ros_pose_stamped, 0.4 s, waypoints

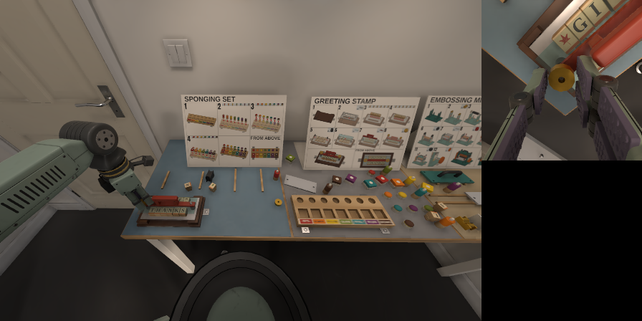R 506 315 85, 0 0 -100, -71 -70 0, 28. Base. Head 0 46. Camera 236 0 540, 70 0 -72, 0 -100 0
pose: {position: {x: 0.5060, y: 0.3153, z: 0.0854}, orientation: {x: -0.923, y: 0.384, z: 0.000, w: 0.001}}
gripper: {position: 0.0283}
base: {forward: 0.0000, left: 0.0000, turn_left: 0.000}
head: {pan: -0.001, tilt: 0.799}

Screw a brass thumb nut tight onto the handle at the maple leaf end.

pose: {position: {x: 0.5053, y: 0.3159, z: 0.0861}, orientation: {x: -0.996, y: -0.086, z: 0.000, w: 0.000}}
base: {forward: 0.0000, left: 0.0005, turn_left: 0.000}
head: {pan: -0.004, tilt: 0.800}
